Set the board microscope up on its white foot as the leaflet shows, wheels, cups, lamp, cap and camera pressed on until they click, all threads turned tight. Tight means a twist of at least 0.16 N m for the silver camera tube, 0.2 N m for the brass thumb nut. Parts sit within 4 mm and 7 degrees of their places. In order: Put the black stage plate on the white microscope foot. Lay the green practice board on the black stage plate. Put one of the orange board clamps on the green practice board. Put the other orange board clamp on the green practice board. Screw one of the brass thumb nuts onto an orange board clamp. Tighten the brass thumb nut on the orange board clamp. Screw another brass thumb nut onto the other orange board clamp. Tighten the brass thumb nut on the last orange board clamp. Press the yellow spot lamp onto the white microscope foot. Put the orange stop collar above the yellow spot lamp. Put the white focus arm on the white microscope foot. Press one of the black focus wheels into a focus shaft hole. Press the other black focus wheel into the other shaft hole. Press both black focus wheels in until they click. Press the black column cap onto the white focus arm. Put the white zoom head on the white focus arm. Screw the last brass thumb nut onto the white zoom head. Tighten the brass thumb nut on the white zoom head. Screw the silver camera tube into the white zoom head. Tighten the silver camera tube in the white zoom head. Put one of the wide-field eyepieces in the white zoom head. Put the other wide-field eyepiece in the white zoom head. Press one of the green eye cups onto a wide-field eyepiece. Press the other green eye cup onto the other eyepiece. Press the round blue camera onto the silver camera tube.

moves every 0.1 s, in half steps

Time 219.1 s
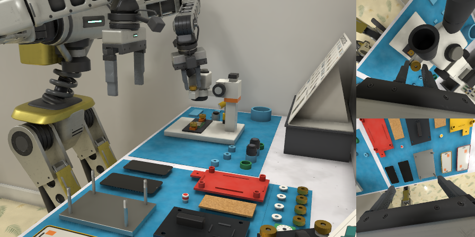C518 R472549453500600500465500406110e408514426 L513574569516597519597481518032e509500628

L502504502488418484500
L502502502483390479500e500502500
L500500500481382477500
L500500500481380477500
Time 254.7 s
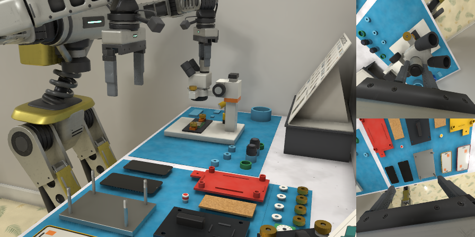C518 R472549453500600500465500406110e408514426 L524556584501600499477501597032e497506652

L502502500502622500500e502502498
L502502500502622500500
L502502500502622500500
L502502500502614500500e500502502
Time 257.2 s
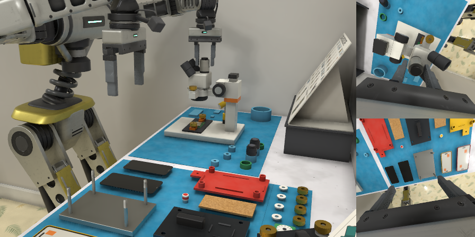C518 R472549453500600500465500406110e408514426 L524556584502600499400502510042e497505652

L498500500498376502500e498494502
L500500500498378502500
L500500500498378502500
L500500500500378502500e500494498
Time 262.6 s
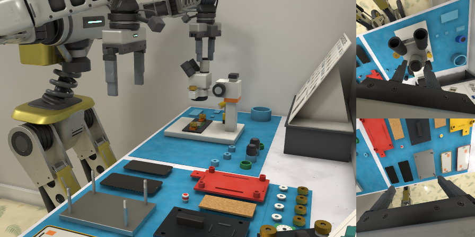C518 R472549453500600500465500406110e408514426 L524551584501600499577500564043e498506651

L512462474502484502497
L520488459503466505500e530476450
L526510449505444505500e533480442
L524524449507426509500e531488444
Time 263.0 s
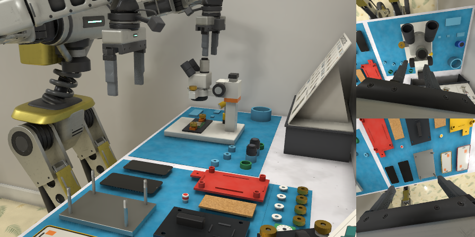C518 R472549453500600500465500406110e408514426 L528547576499600501559500581040e503501642

L519530454504414511500
L516530458502410510500
L512530461502410512500
L512532463500410512500
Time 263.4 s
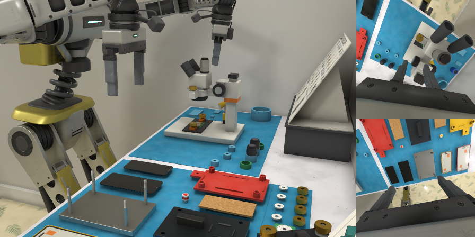C518 R472549453500600500465500406110e408514426 L531553567489599500499500600040e508502632

L514534464496408512500e509508483
L514534462494408511500
L516532462492408511500
L516534462493410509500
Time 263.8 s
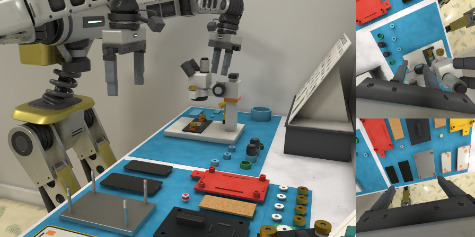C518 R472549453500600500465500406110e408514426 L534559560484598489444500583040e510505630

L518534462491410507500e499510506
L518534462489408506500e499506506
L520532463487408504500e499508506
L521534465488408502500e499506504
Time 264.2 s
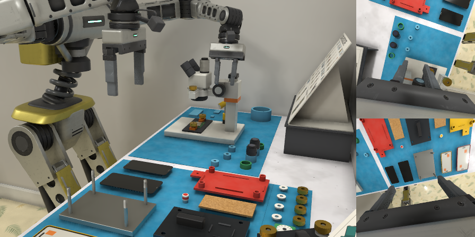C518 R472549453500600500465500406110e408514426 L538567552492596473405500530040e510507630

L521534467488412500500
L521530467488416498500
L521530471488418496500
L520528475489422494500
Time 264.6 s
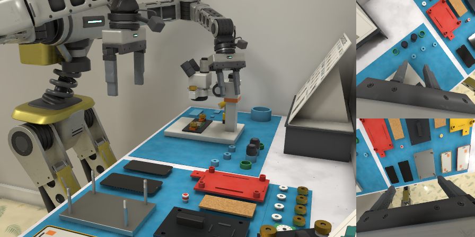C518 R472549453500600500465500406110e408514426 L543574544515593466408501461040e511508629

L520526477491424495500e509492467
L520526477491426495500
L520528477493424493500
L519530481493420491500
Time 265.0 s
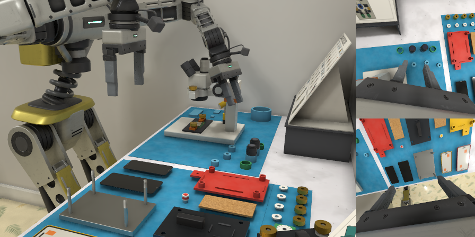C518 R472549453500600500465500406110e408514426 L547580539536590474442500419040e513508620

L521532481494416489500
L521532479496412487500e510526404
L520538477498410486500e503530385
L518546474500410486500
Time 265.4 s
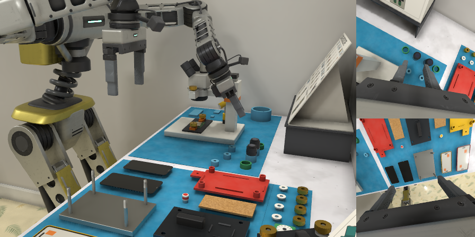C518 R472549453500600500465500406110e408514426 L552588534553585501501501400040e515514600

L520556475501424490500
L522562477501448494500
L522560485501472496500
L523548497500488498500
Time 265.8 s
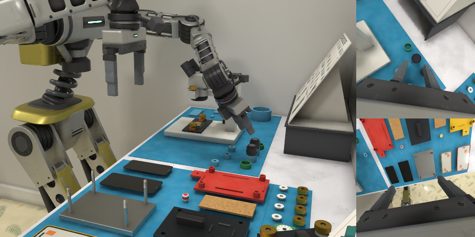C518 R472549453500600500465500406110e408514426 L556600530552582524541501409040e511526580

L518532503
L510514503
hold
hold
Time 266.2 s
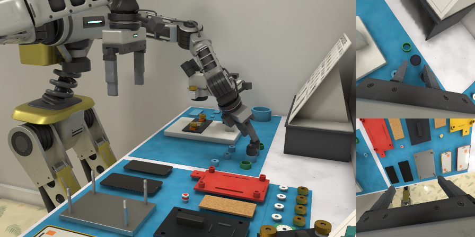C518 R472549453500600500465500406110e408514426 L559604530552582525542501409040e510529579

hold
Le501490496
L500500500e500480490
Le498474486
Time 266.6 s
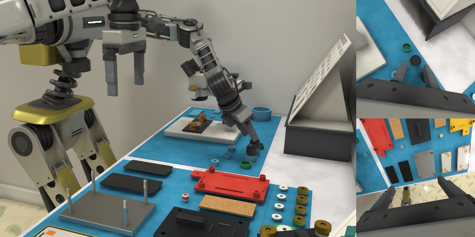C518 R472549453500600500465500406110e408514426 L559604530552582525542500409040e510527578

Le496472483
hold
hold
hold
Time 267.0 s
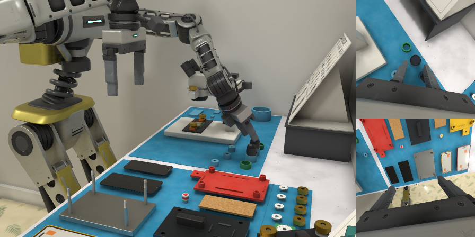C518 R472549453500600500465500406110e408514426 L559604530552582524542500409040e510524576

L506508503
L511518506
L515526508498502500500
L517528509
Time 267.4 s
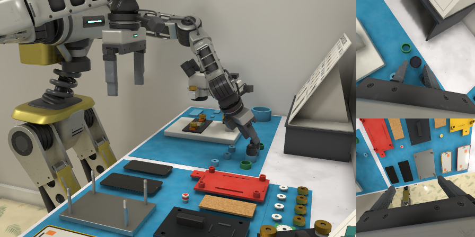C518 R472549453500600500465500406110e408514426 L561607531552582524542500409040e509526576

L517526509
L515522506
L509516505
L506510503500500500485
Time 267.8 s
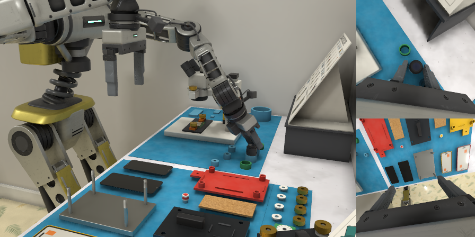C518 R472549453500600500465500406110e408514426 L564612533552582523541500409040e509530576

L502502500
hold
L500498500
L500498500500500500494
hold
L500500500
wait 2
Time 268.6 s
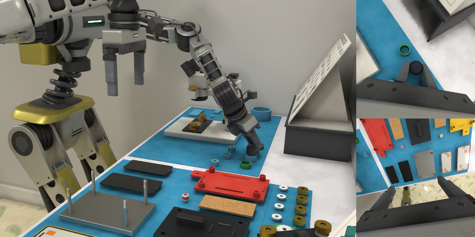C518 R472549453500600500465500406110e408514426 L564612533552582523541500409030e509530576

L500478500
L500452500
L497422504500504500500
L489406508502512502500
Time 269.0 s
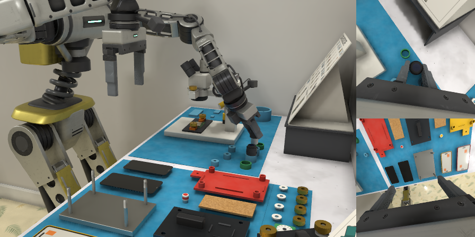C518 R472549453500600500465500406110e408514426 L563601533553582522539500408030e511524579

L475394517505536507500
L458392524508560511500
L447406528512578514500
L439424529514588514500e496428607
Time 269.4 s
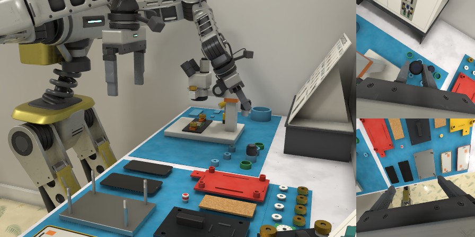C518 R472549453500600500465500406110e408514426 L554580538552585503494507400030e514506599

L433438530516592513500e486440603
L428444534519592509500e479450600
L427448540521594505500e473462597
L427450544522594503500e468468594
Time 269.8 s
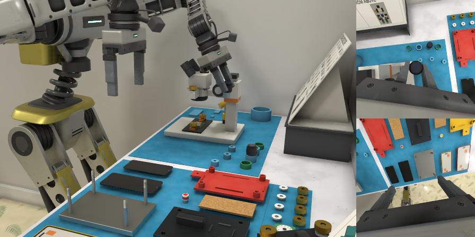C518 R472549453500600500465500406110e408514426 L539568546542589483433518428030e510495620

L428452548522594499500e462478593
L429454552521594495500e455488594
L435456557519592493500e451498596
L440456560518590491500e448510593
